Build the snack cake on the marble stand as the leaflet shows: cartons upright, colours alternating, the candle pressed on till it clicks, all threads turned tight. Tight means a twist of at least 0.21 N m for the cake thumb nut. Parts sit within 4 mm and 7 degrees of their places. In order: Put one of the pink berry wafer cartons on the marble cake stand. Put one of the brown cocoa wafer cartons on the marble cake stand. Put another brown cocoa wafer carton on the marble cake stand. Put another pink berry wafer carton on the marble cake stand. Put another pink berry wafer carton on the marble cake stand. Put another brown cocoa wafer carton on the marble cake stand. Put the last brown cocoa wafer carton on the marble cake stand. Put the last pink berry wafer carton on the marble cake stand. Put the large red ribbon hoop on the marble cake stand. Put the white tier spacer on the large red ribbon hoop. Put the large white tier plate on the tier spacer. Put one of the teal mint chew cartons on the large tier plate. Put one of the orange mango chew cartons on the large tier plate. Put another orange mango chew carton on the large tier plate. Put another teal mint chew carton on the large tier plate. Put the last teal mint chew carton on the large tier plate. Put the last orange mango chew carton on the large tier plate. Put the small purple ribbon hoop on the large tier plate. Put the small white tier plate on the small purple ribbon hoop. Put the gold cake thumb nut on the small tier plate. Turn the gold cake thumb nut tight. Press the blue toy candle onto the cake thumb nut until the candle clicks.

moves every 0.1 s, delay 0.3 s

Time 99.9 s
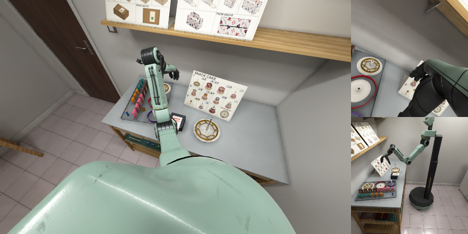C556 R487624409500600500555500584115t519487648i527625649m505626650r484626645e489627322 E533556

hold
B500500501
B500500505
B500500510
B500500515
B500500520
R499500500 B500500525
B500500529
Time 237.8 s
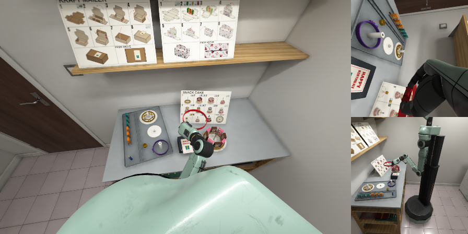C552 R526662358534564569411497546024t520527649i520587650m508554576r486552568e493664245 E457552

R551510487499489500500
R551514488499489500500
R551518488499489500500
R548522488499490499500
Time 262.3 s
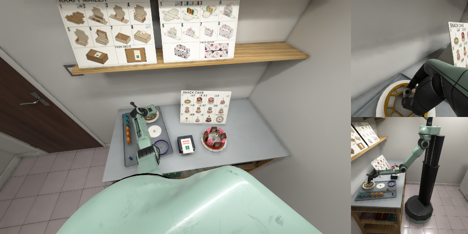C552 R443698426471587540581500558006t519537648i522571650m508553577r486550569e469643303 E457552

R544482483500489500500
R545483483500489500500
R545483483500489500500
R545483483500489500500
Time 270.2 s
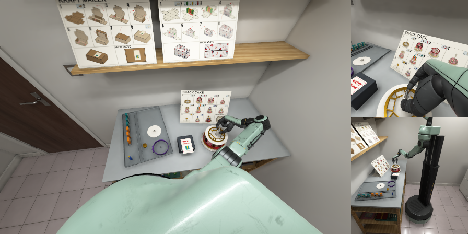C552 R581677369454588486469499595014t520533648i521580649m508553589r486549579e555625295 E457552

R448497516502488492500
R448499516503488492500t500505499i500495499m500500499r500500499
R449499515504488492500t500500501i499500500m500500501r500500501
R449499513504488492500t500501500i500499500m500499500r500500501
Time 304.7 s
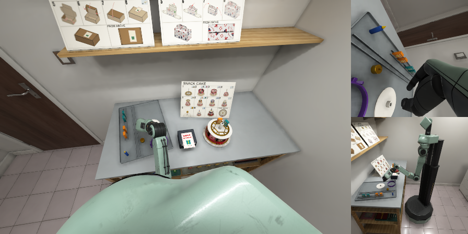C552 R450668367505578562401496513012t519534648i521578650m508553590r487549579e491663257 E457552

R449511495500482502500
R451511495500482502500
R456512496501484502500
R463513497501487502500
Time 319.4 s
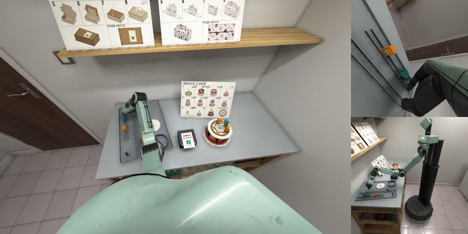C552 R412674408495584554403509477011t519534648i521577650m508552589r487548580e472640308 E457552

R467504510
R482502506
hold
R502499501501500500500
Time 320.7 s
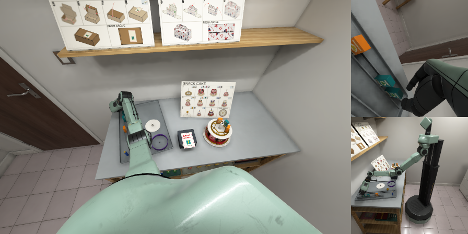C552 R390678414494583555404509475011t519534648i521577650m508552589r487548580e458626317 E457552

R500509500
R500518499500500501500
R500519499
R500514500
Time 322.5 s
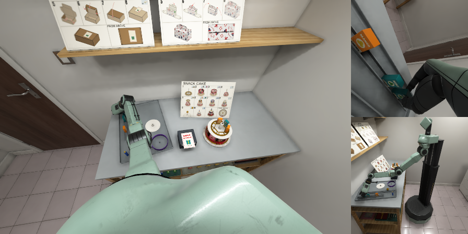C552 R390685414493583555404508475005t519538649i521571651m508552589r487548580e458625317 E457552

R515481496500504500500t500509498m500500496r500500497
R527482494500505500500m500500496r500500497
R536486492500507500500t501508498m500500496r500501497
R543489491500509500500
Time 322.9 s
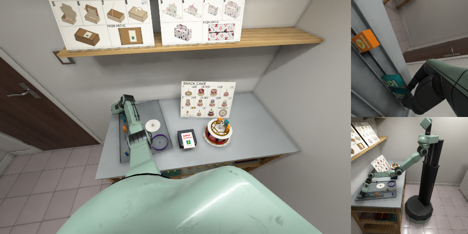C552 R391683414494583555403508476003t520540648i521570650m508552585r487548576e459627316 E457552

R547490490500509500500m500500496r500501497
R549490489499509500500
R550490488499510500500m500501497r500501497
R551490488499510500500
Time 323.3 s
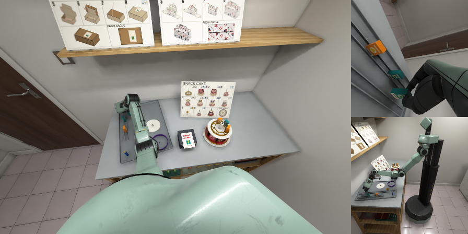C552 R406676410499583556401508486003t519540648i521570650m508553580r487549572e467638308 E457552

R551491489499510500500
R550491489500509499500m500501499r500501499
R550491489500509499500
R551490489499509500500
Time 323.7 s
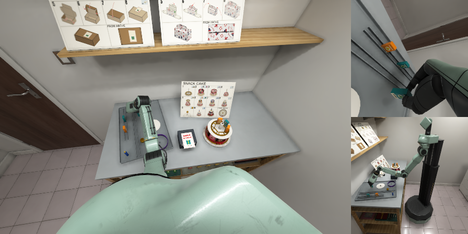C552 R428672405506583555400507500003t519540648i521570650m508553577r487550568e477647300 E457552

R551490489499509500500
R551491489500509499500
R550491489500509499500
R550491489499509500500
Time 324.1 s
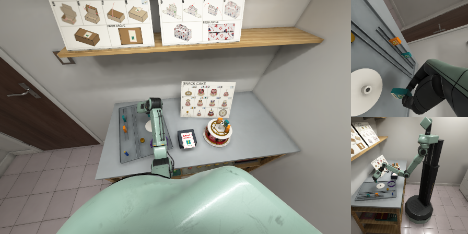C552 R451667400513583554401506514004t519540648i521570650m508554576r487551568e486652293 E457552

R551491490499508500500
R551492489499508500500
R551491489500508500500
R551490489500508499500
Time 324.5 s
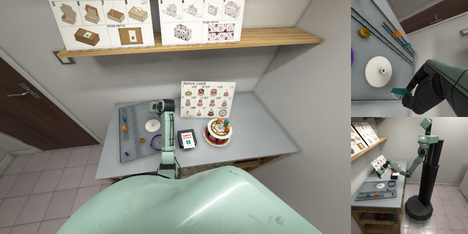C552 R473663395519583552404506527004t519540648i521570650m508555576r487551568e493655288 E457552

R551491489499507499500
R551491489499507500500
R551491490500507500500
R551491489500507499500
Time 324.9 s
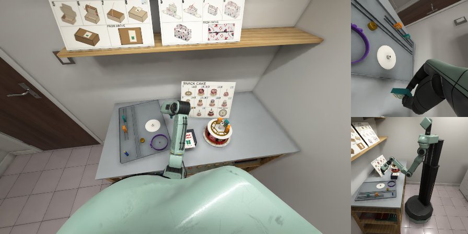C552 R496659390525583549407505538004t519540648i521570650m508555576r487551568e500656285 E457552

R551490489499506499500
R551490489499505500500
R551491489500505500500
R551491489500505500500
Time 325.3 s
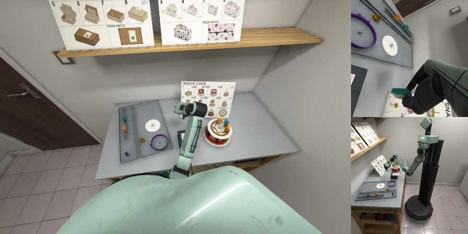C552 R519655385530583547412505547004t519540648i521570650m508555576r487551568e507655284 E457552

R550490489500505499500
R549490489500504499500t502509498i501492498
R548490490499503500500
R544491490499502500500
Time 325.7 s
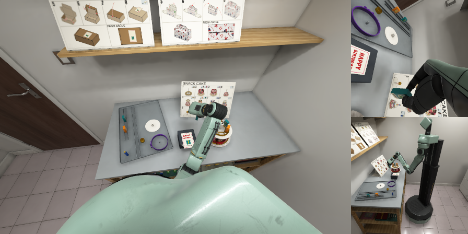C552 R542651380532584544415505553004t519540648i521570650m508555576r487551568e517653285 E457552

R538492491
R526495494500501499500
hold
hold
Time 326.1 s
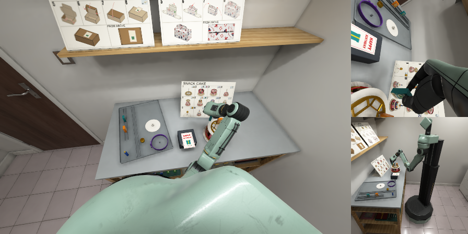C552 R563646375534584543418505556003t520541648i521571650m508554576r487551568e528648286 E457552

R499500500
hold
hold
R500500499
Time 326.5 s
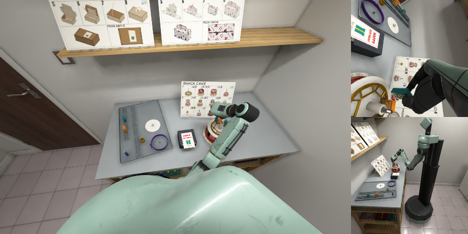C552 R570645374535584543418505557003t520541648i521571650m508554576r487551568e532647287 E457552

hold
hold
hold
R500516498500499501500
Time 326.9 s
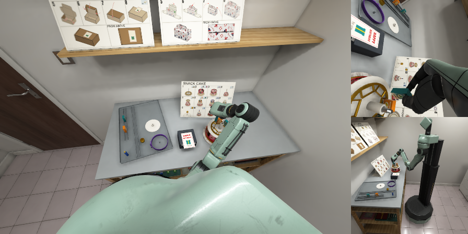C552 R570645374535583542418505557003t520541648i521571650m508554576r487551568e531647287 E457552

R500532498501498502500
R500533499501498501500
R500525499
R500518499
R500513499
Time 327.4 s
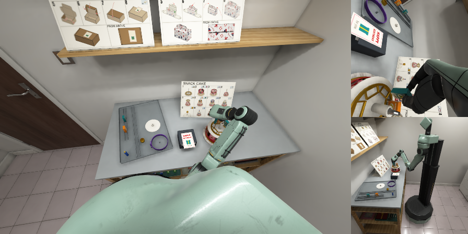C552 R570652373533584543417504556003t520541648i521571650m508554576r487551568e530649284 E457552

R500506500
hold
hold
hold
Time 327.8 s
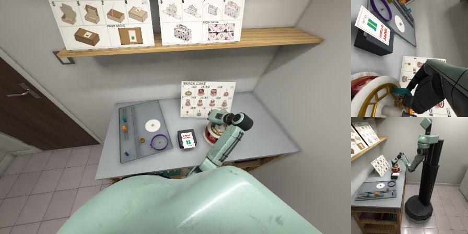C552 R570661373533584544417504555003t520541648i521571650m508554576r487551568e527651281 E457552

hold
Rt501504499i501495499
Rt500501500i500499500
Rt500499500i500501500
hold
Rt500499500i500501500
Rt500499500
Rt500497500i499503500
hold
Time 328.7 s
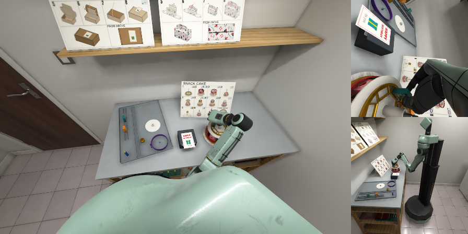C552 R570661373533584544417504555006t520539648i521573651m508554576r487551568e527651281 E457552

Rm500498503r500499503
Rm500499504r500498507
Rm500499509r500497508
Rm500501506r500499507
Rm500500503r500500505
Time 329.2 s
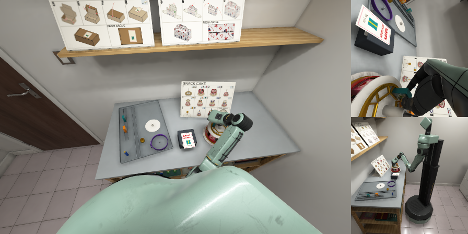C552 R570661373533584544417504555009t519536648i521576651m508553577r487551569e527651281 E457552

Rm499500503r500500503
hold
Rr500500501
Rm500500503
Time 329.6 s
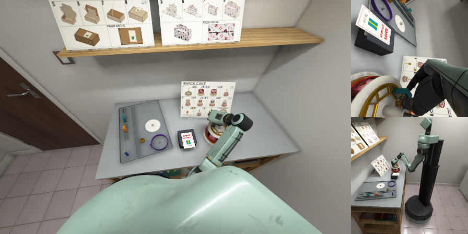C552 R570661373533584544417504555010t519536648i521576651m508553584r487549578e527651281 E457552

R499500500
hold
Rm500500501
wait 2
R499485500t500498500i500502499
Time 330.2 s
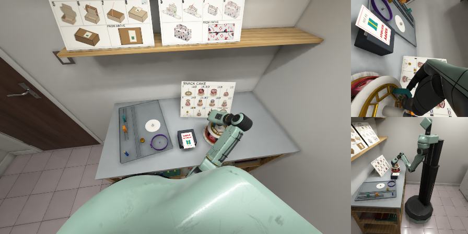C552 R569661373533584544417504555009t519536648i521576651m508553589r487549580e527651281 E457552

R494472501500499501500
R478475504500494501500t500499500
R461486506500490501500
R452495507501489501500
R450501508501489502500
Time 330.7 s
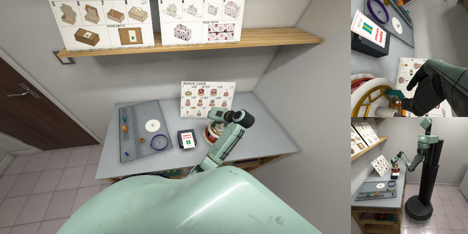C552 R567654374532584545416503554012t519534648i521577650m508553589r487549580e528650283 E457552

R450504508500489502500
R451505508500489502500
R451506508501489502500
R450507508501489502500
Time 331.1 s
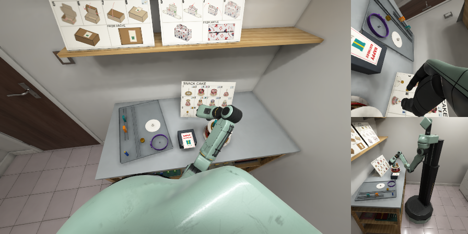C552 R546652377522584550408501539012t519534648i521578650m508553589r487549580e523651284 E457552

R450507507500490502500
R451508507500490502500
R451508508501490502500
R451509508501490502500
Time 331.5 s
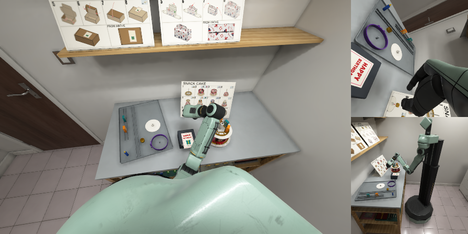C552 R523655381512584553403499524012t519534648i521578650m508553589r487549580e515653285 E457552

R451509508500490501500
R451509508500490501500
R451509508501491502500
R451509508500491502500
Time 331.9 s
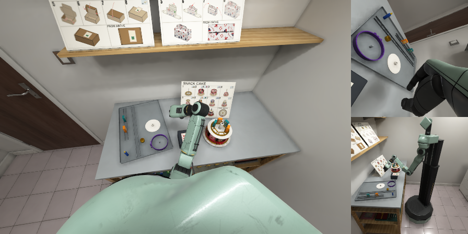C552 R501659384503584554400498509012t519534648i521578650m508553589r487549580e508654286 E457552

R452509508500491502500
R451509508500492502500
R451509508501492502500
R451509508501492502500
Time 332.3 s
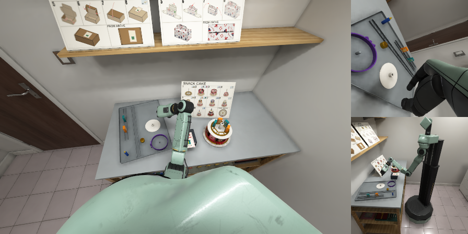C552 R478663388494584554400496495012t519534648i521578650m508553589r487549580e501654288 E457552

R451509508500492502500
R451509509500493501500
R451508509500493501500
R451509508500493502500
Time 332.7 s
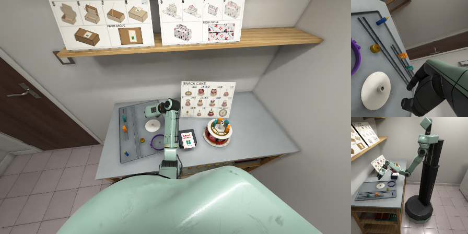C552 R456667391486584553402494483012t519534648i521578650m508553589r487549580e494653291 E457552

R451508509501494502500
R451508509501495501500
R450508508500495501500
R451508508500496501500
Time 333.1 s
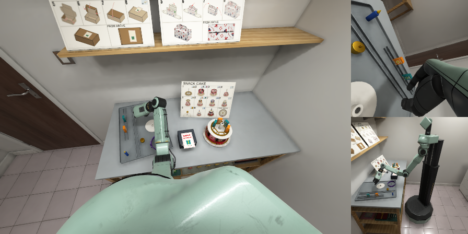C552 R433672395479584550404493472012t519534648i521578650m508553589r487549580e486649297 E457552

R452507509501497501500
R454506508501497501500
R460505507
R467504506
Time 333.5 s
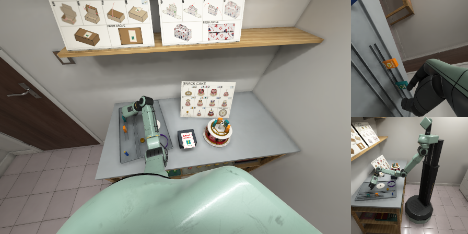C552 R411675398475584548406492466012t519534648i521578650m508553589r487549580e477644303 E457552

R481501504
hold
hold
hold
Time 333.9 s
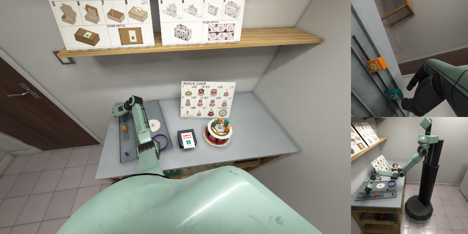C552 R394678401474584548407492464012t519535648i521578650m508553589r487549580e468638309 E457552

hold
hold
R500501501
hold
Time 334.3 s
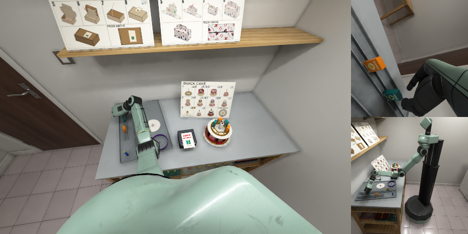C552 R394677401473583548407491464012t519534648i521578650m508553589r487549580e467637309 E457552

hold
hold
R500509499
R500518499
R500519499
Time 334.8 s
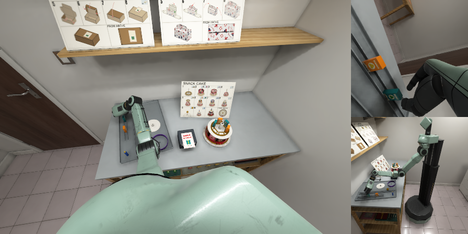C552 R394678402473583548407491464012t519534648i521578650m508553589r487549580e467637309 E457552

R500513500
R500507500
hold
hold
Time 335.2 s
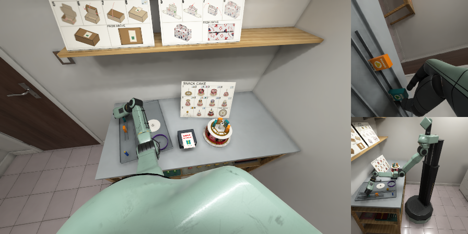C552 R394684401473583548407491464012t519534648i521578650m508553589r487549580e468637309 E457552

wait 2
Rt500503500i500498500
Rt500505500i500497500
hold
Rt500504500i500497500
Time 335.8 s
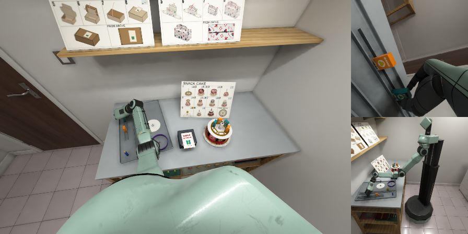C552 R394685401473583548407491464012t519535648i521578650m508553589r487549580e468637309 E457552

Rt500503500i500497500
Rt500503500i500497500
Rt500499500i500501500
Rt500503499i500497499m500500499r500500499
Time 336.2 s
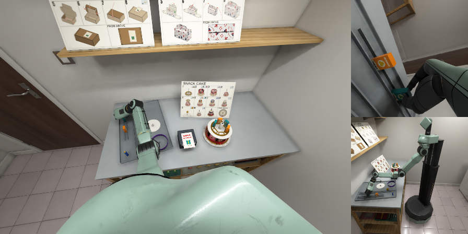C552 R394685401473583548407491464004t519540648i521574650m508553589r487549580e468637309 E457552

Rt501507498i501493498m500500496r500500497
Rt501509497i501491497r500500496
R504494499i501492498m500500496
R510484497500502500500t501509498m500500496r500500497
R520480495500506500500m500500496r500500497
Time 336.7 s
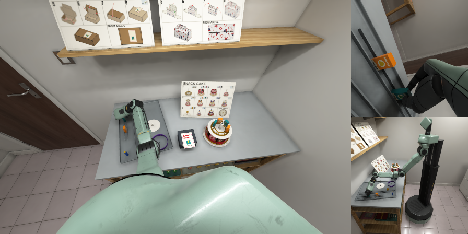C552 R394685401473583548407491464003t520541648i521573650m508553588r487549578e468637309 E457552

R532484492500510500500m500500496r500500497
R540487489500512501500m500500496r500501497
R544488488500513501500
R547488488499514500500m500500497r500501497
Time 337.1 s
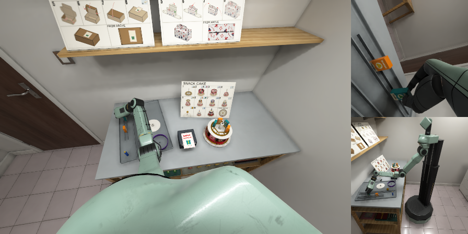C552 R399680400476583550406491468002t520542648i521572650m508553583r487549574e470641306 E457552

R548488488499515500500
R548489488500515499500m500501497r500501497
R548490489500515499500
R548489489499515500500
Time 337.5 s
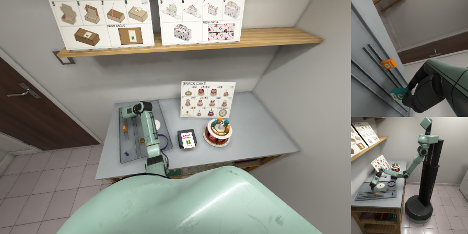C552 R418674395485583553401490487002t520542648i521572650m508553578r487550571e479651294 E457552

R548489488499515500500
R549490488500515499500
R549490488500515499500
R548490489500515499500
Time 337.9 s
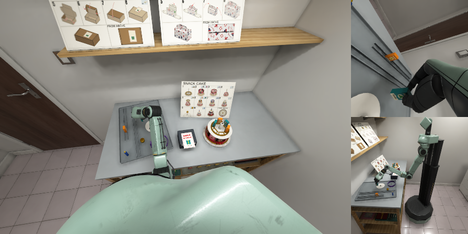C552 R440669390496583555401490509002t520542648i521572650m508554576r487551568e486657283 E457552

R548490489500515499500
R549490489499515500500
R549490489499516500500
R549490489500516499500
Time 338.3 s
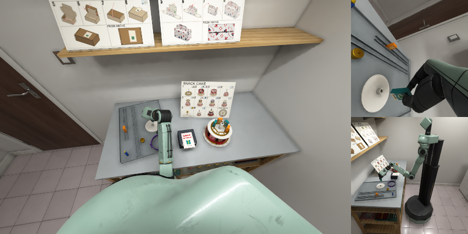C552 R462664385509583555406490531002t520542648i521572650m508554576r487551568e491660274 E457552

R548490488500515499500
R549490489500515499500
R549491489500515499500
R550491489499516499500
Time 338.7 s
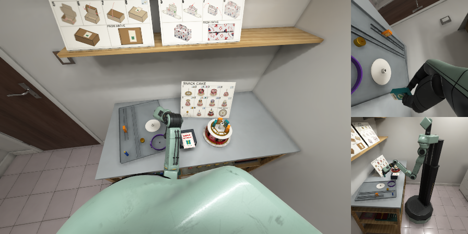C552 R484659380521583551415489552002t520542648i521572650m508554576r487551568e495662268 E457552

R550491489499516500500
R549491489500515499500
R549490490500515499500
R550491490500516499500
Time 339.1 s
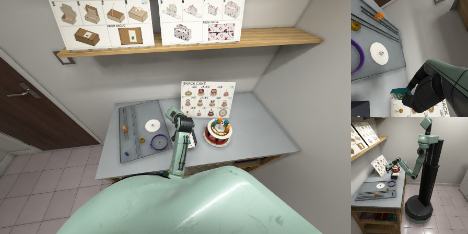C552 R506655374531583545429489570002t520542648i521572650m508554576r487551568e497662265 E457552

R550491489500516499500
R549491489499515499500
R550491489500515500500
R550492490500515500500
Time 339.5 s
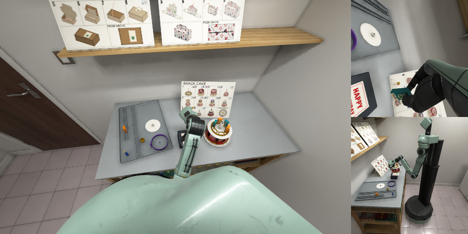C552 R528651369541583537447488584002t520542648i521572650m508554576r487551568e501662266 E457552

R550493489500515499500
R550493489500516499500
R548494490499515499500
R545496491499514499500
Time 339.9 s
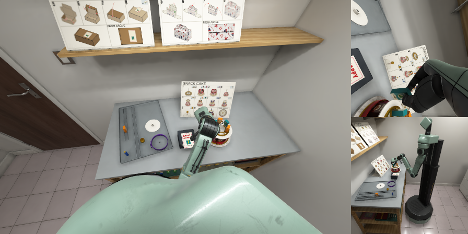C552 R550647364547584527467488594002t520542648i521572650m508554576r487551568e506660268 E457552

R539500492500512499500
R530502494500509499500t500508497r500501500
R516502496500505499500
hold
